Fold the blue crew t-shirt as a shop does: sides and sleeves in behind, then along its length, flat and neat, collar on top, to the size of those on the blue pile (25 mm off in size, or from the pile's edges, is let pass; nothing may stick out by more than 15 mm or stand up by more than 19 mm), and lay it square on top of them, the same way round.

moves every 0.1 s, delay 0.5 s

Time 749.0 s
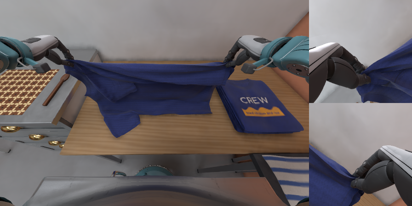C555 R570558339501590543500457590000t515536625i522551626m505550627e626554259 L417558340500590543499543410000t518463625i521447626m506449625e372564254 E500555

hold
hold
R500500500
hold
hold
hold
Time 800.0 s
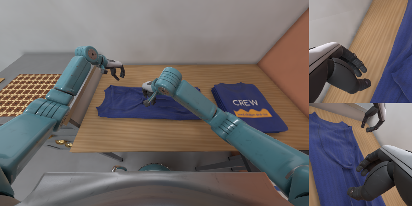C555 R488605330501600500443500582040t515519624i521575626m504574626e561588286 L444609377500600501438501422016t515469624i521438625m504438625e411574291 E500555

R465499497500491500500e484475516 L496497499499507500500
R467499497500492501500e484474514 L496497499499507500500
R469499497500493501500e484474512 L496497499500507500500
R470499497500493501500e483475510 L497497499500507500500
R472500497500493500500e482477507 L497497499500506500500
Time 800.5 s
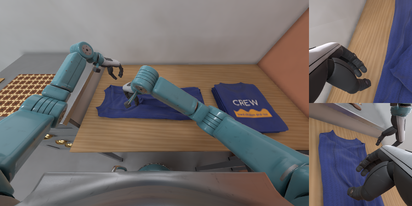C555 R468605328501600500430500571040t515519624i521575626m504574626e549581292 L441607377501600501427501432016t515469624i521438625m504438625e411571293 E500555

R474500498500493500500e481480503 L497497500500505501500
R475499498500494501500e481482501 L497498499499505501500
R477499497500495501500e482483500 L497498499499505500500
R479499498500495500500e482483499 L497498500500505500500
R481500498500495500500e483485498 L498498500500504500500
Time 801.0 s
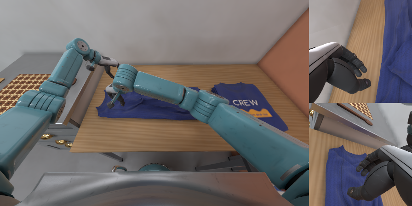C555 R450604326500600500420500560040t515519624i521575626m504574626e539567298 L439605376500600501419501442016t515469624i521438625m504438625e411568295 E500555

R488500499e490491498
hold
hold
hold
R500500500
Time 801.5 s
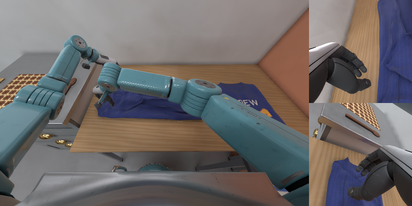C555 R438604325501600500414501552040t515519624i521575626m504574626e529558297 L438604376500600500414500450016t515469624i521438625m504438625e412565297 E500555

hold
R500502500e500507499 L500503500
R500509500e499521497 L500510500e500512501
R499518500e498535496 L500519500e501523502
R500525501e497542496 L500526501e501529502
R500526501e497541497 L500526501e500530502
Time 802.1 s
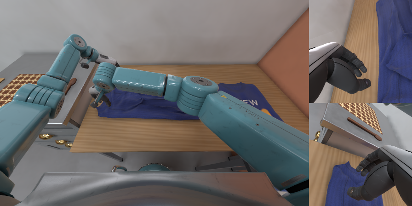C555 R436604325500600500414500550040t515519624i521575626m504574626e528557297 L438604376500600500413500450016t515469624i521438625m504438625e412565297 E500555

R500523500500500500500e498536498 L500523500e499529502
R500520500e498532499 L500520500e498527502
R500518500e497530500 L499517500500500500500e497526502
R499517500e497532499 L500517500e497527502
R500514499e496532499 L500513499e496527503
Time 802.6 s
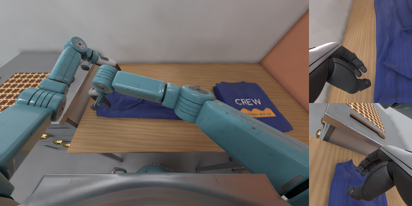C555 R436606322500600500414501550040t515519624i521575626m504574626e527568293 L438607373500600500413500450016t515469624i521438625m504438625e412570295 E500555

R500506499e496523497 Le497517502
R500500500501500500500e497509497 L500499500
Re498501498
hold
hold
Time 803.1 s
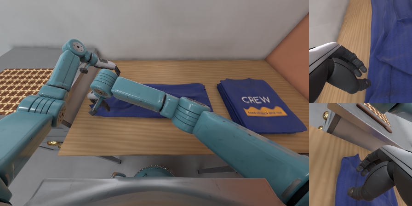C555 R436606318500600499414500550040t515519624i521575626m504574626e525574288 L438606369500600500413500450016t515469624i521438625m504438625e411573291 E500555

R500504500 L500505500
R500507500e503499502 L500507500
R500511500e504498503 L500510500
R500512501e504498503 L500512501
R500512500e503500502 L500513501
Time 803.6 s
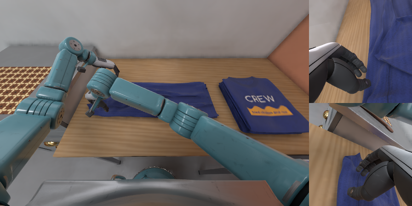C555 R436603317500600500414500550040t515519624i521575626m504574626e525573286 L437603368500600500413500450016t515469624i521438625m504438625e410572290 E500555

R501512500e503500502 L500512501
R501510501e503499502 L500511501
R500508501499500500500e502498502 L500509500
R500505500 L500505500
L500502500
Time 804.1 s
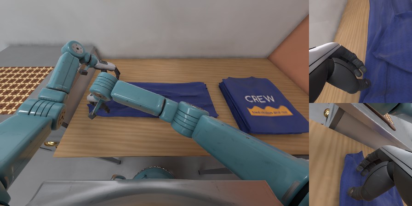C555 R436608317500600500414500550040t515519624i521575626m504574626e526573287 L437608368500600500413500450016t515469624i521438625m504438625e411573290 E500555

hold
hold
hold
R500501500 L500501500
R500502500e502497503 L500502500
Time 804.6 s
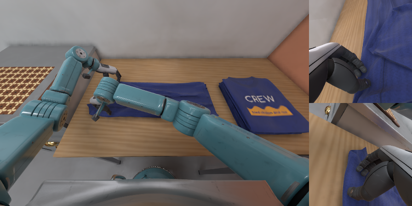C555 R436612317500600499414501550040t515519624i521575626m504574626e527573288 L438612368500600500413500450016t515469624i521438625m504438625e412574290 E500555

R500503500e502495504 L500503500
R500503500e502495504 L500503500
R500503500e502496503 L500503500
R500503500e502496503 L500504500
R500503500e502496503 L500504500
R500504500e502496503 L500504500
R500500500i500500499m500500499e500502499 L500500500i500499501
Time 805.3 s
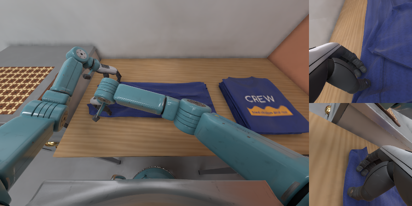C555 R436613317500600499414500550040t515519624i521575626m504574626e528571289 L438613368500600500413500450016t515469624i521438625m504438625e412575289 E500555

hold
Lm500499501
Li499499500
Lt500499500
hold
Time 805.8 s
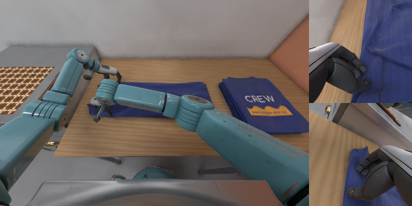C555 R436614317500600500414500550040t515519624i521575626m504574625e528570290 L438614368500600500413500450016t515469624i521438625m504438625e412575290 E500555

Rt501501500 Li500499500
R500501500
R500502501 L500502500
Rt501500500
hold
Ri500500501m500500501 Li501499500
R500502500
hold
Ri500499500m500501500 Lt501500499
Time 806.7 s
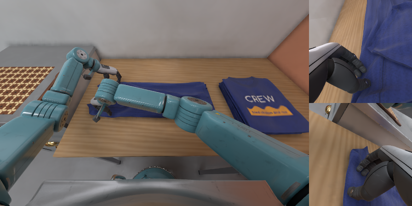C555 R436614317500600499414501550040t515519624i521575625m504574625e528570290 L438614368500600500413500450016t515469624i521438625m504438625e412575289 E500555

hold
Lt501500500
hold
Lt500499500i500501500m500501500
L500502501t500494498i499504499m500503499
Rt500501500 L500502502t500493498i499505499m500503499
L500502504t500495499i500503499
L499501504t500499500
Ri501500499 L499501504
L500502504t500502501i500499501
L500502505t500503501i500498501m500499501
L500501505
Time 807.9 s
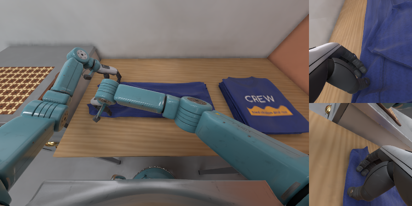C555 R436614317500600499414500550040t515519624i521574626m504574625e528570290 L438614369500600500413500450008t515464623i521441624m504440624e412574290 E500555

Rm501501500 L500502504
L500502504
Ri499500501 L499502504
Rm500501501 L499502505
L500502505
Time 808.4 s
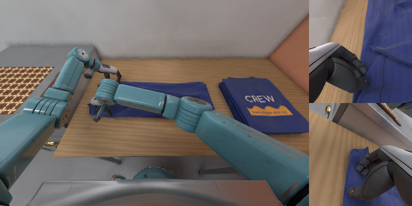C555 R436614317500600499414500550040t515519624i522574625m504574625e528570290 L437614371500600500413500450009t516465624i521442624m504441624e414572292 E500555

L500502505t499501501
Rt501500500 L500502504
L499502504
Rm499500500 L499502504t499500500m500500501
R500503501
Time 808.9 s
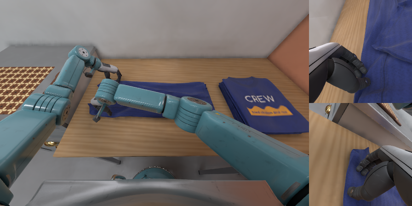C555 R436614317500600499414501550040t515520624i521574626m505575625e528570290 L437614373500600500413500450010t516466624i521441625m504441625e415569294 E500555

hold
R500502500 Li500500501
Lt499499500
Ri500501499
Lm500501500
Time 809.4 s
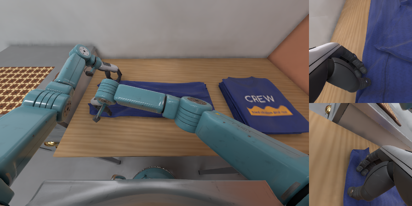C555 R436614317500600499414500550040t515520624i521574626m504575626e528571290 L438614375500600500413500450011t516467625i521441625m504441625e417567296 E500555

Lt499498500
Rm501500500
L499502501t499498499i500501500m500501500
L499502503
L500502504
Rt500499500i501500501 L500502504t499499500
Rm500500499 L500502503
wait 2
Rm500499500 L499502501
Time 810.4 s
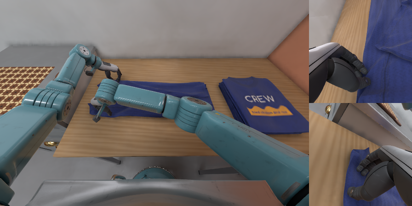C555 R436614317500600499414500550040t515519624i521575625m504575625e528570290 L438614375500600500413500450008t516466624i521443625m504443625e417566296 E500555

hold
R500498500 L500498501
R501492500i499500500m499500501e502493505 L500492501
R501486500e504487508 L500487501
R501483500501500500500t500501500e504483510 L501483500
R502483500e505482511 L503482500501500499500t500503500i500496500m500495500
R504484500e507481511 L504484499t500504500i500495500
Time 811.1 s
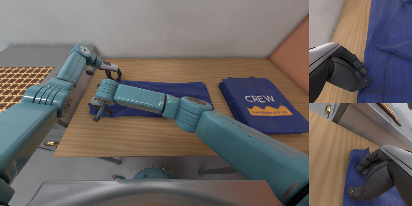C555 R436614317500600499414500550040t515519624i522575626m504574625e528570290 L438614376500600500413500450007t516465624i521444625m504443625e418565297 E500555

R509487500m501500500e512483511 L508488498m500496500
R515491500e517485512 L514491498
R520495500e522487512 L520495497
R524498500e525492510 L523498497
R526499499e527498508 L526500496500501500500
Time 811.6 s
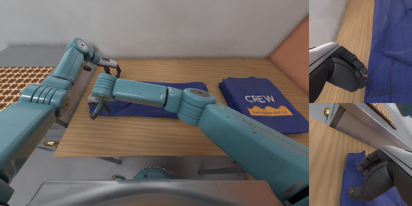C555 R437606317500600500414500550040t515519624i521575626m504574626e530562295 L438606376500600500413501450010t515466624i521441625m504441625e417564297 E500555

R527500499e528501506 L528500496
R529501499 L528501496
R529500499 L528500496
R529500499 L529500495
R529500500 L529500495
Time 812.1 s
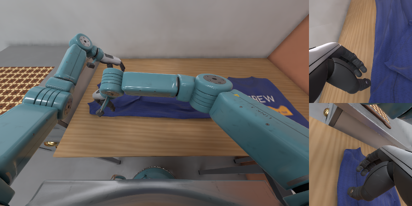C555 R446603317500600501414500550040t515520624i521575626m504574626e542557300 L447603375500600501413501450015t515469624i521438625m504438625e419567296 E500555

R529500500 L528501495
R528500499 L528500496
R527500499 L527500496
R527501500 L527500496
R526501500 L525500496
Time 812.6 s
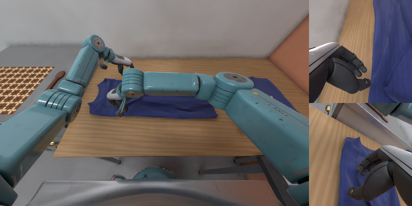C555 R462603316500600500414500550040t515520624i521575626m504574626e558558302 L463603372500600501413500451015t515469624i521438625m504438625e425571296 E500555

R524500499 L524500497
R522501499 L522501497
R521503500 L520502497
R518505500 L517505497
R514507499 L515508497
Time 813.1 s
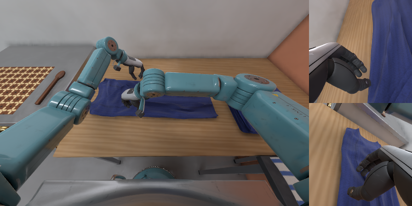C555 R476603316500600500414500550040t515520624i521575626m504574626e572559300 L477603370500600500413500451015t515469624i521438625m504438625e432572296 E500555

R511509499 L511510497
R509511499 L509510497
R506508500 L506508498
R502504500
hold
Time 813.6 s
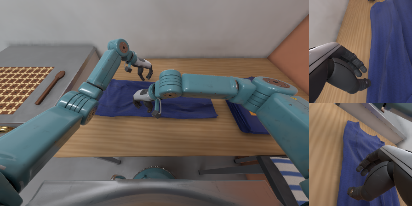C555 R487604315500600500414500550040t515520624i521575626m504574626e582560297 L488604368500600500413500451015t515469624i521438625m504438625e437573296 E500555

hold
hold
hold
R501502501 L501502500
R502505503 L502505500
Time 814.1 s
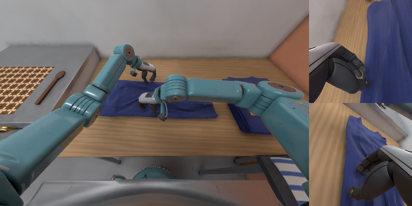C555 R491608315500600500414500550040t515520624i521575626m504574626e584561296 L491608367500600500413500451015t515469624i521438625m504438625e439574295 E500555

R502507503 L503508499500499500500
R502508503 L503508499
R502508503 L503508499
R501507503500501501500 L502507499
hold
R501501501500500500500
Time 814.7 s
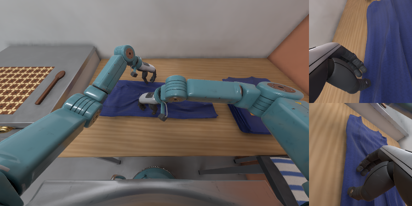C555 R491610316500600500414500550040t515520624i521575626m504574626e585562295 L492610367500600500413501451015t515469624i521438625m504438625e439575295 E500555

R501500500
hold
hold
R500501500 L500501500
R500502500 L500502500
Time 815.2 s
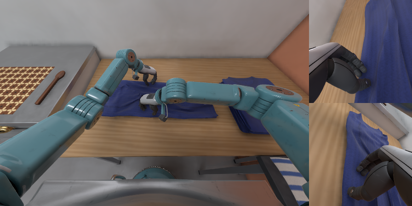C555 R492612317500600500414500551040t515520624i521575626m504574626e585564295 L493612367500600500413501450015t515469624i521438625m504438625e440576294 E500555

R500503500 L500503500
R500503500 L501503500
R500503500 L501503500
R500503500t500499500 L500503500
R500504500 L500503500m500499500
R500504500i501500500 L500504500
R500500500m499500500 L500500500i500499500
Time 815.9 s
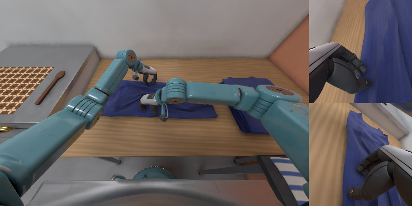C555 R492613317500600500414500551040t515520624i521575626m504574626e585564294 L493613367500600500413501450015t515469624i521438625m504438625e440576294 E500555

Ri501500500m499501500
hold
Li500499501m499499501
hold
hold
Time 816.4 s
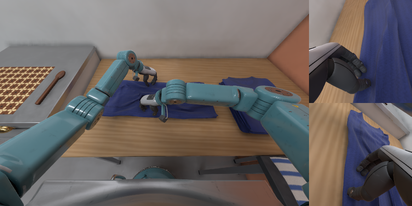C555 R492614317499600500414499551040t515519624i521574625m504574625e585564294 L493614367500600501413501450015t515469624i521439625m504438625e440577294 E500555

hold
Ri500499500
R500501500m501500500 L500501500m501500500
L500502500
Lm501501500
R500502500
Ri499500499 L500502500i500499500
Rt500501500m500501500 Lt499500500
L500502500499500501500m499500499
R500501500
Ri500500501 Li500498500
L499502500500500500500
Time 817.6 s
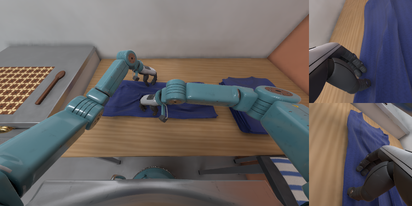C555 R492614317500600500414499551040t515519624i521574625m505574625e585565294 L493614367500600501413501450016t515469624i521438626m505438626e440577294 E500555

Rm499500501
Ri501500500 L500502501t500500501
L500502503m501500501
L500502504
L500502505
L499502505
L499502505t500500499
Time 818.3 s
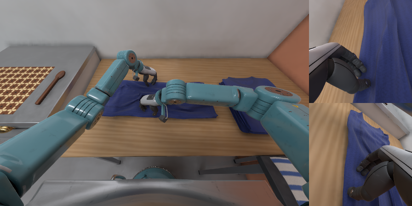C555 R492614317500600500414499551040t515519624i521574625m504574625e585565294 L493614367500600500413500450016t515469624i521437625m504438625e440576294 E500555

Rm501501500 L499502505
L500502505m499500499
L500502505i500499501
R500502500 L500502505t499500500
L499502506
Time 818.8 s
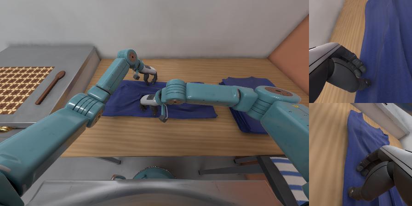C555 R492614317499600500414499551040t515519624i521574625m504574626e585565294 L493614369500600500413500450016t515469625i521437625m505438626e441574296 E500555

L499502506m500500501
R500501500 L499502505
L500502505t498499500
Ri500500501 L500502506
R500502500 L499502505
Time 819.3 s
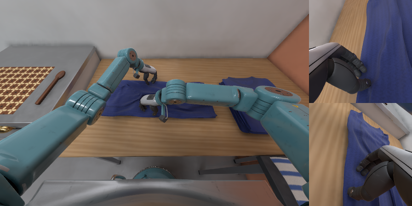C555 R492614317500600500414499551040t515520624i521574625m504574625e585565294 L493614371500600500413500450016t516469624i521438625m504438625e443571297 E500555

Rm499500500 L499502505
L500502505i499498500
L500502505
R500501500i500501500
Li500499500
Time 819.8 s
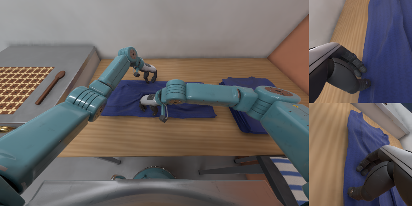C555 R492614317499600500414499551040t515520624i521574626m504575625e585565294 L493614373500600500413500450016t515469624i521438626m504438626e445568298 E500555

R500502500i500501499
Rm501500500 Li501499500
hold
hold
hold
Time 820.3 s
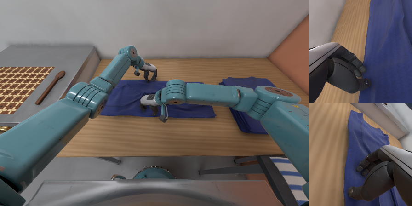C555 R492614317499600500414499551040t515520624i521574626m503575625e585565294 L493614375500600500413500450016t515469624i520438625m504438626e446566299 E500555

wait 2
R500494500t500494500i501507500m500507500 L499497500t498506499i500493500m500494499
R500486500t500492500i501510500m500510500 L499493500t498514499i500486500m500489500
R500479500499499499500m500509500 L499488499t498521499i500479500m500484500e492498501
R500477500499496499500t500496500i500502500m500503500 L500485498t500517500i500477499m500485500e491497502
R501481499500491500500m500499500 L499483497500501500500t501508501i500491500
R504486498500486500500 L499483496500502500500t502502501i500501500
R505488497500484500500 L498483494500503500500
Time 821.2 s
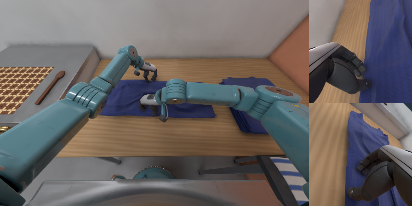C555 R492611317500600500414500551050t515515624i522580625m504580625e585563295 L493613375500600500413500450027t514474624i521431625m504432625e446566299 E500555

R504488498500484500500 L496484491500504500500
R504490498500485500500 L495486490500505500500
R503490498499486500500 L495487491500505500500
R503492498499488500500 L497489493500504500500
R502493499500490500500 L497492495500503500500
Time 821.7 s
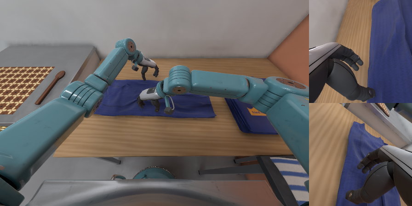C555 R493602316500600500406500534056t515512624i522583625m504583625e587557296 L492604373500600500412500452057t515489625i521416625m504418625e441566299 E500555

L498496497
R501499500
R501500500500500500500 L500500499
hold
L500500500
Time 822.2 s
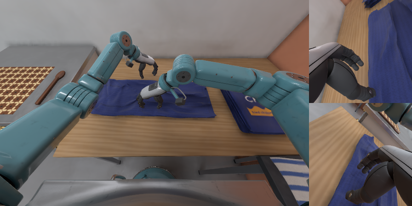C555 R495597315500600500401500511056t515511624i522583625m504583625e588553297 L490598369500600501409500459057t515489625i521417625m504418625e437567299 E500555

B500499499
B502491490
B505478473
R503501500 B508464456
B510454445
B510451442
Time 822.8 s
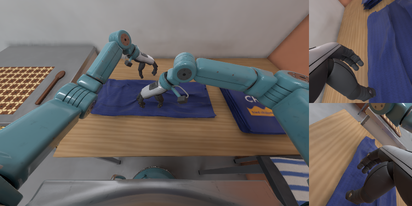C555 R495597315500600500400500509056t515511624i522583625m504583625e588553297 L490597368500600501409500460057t515489625i521417625m504418625e437567299 E500555

B509456447
B507466458
B504480476
L497500500500500499500
hold
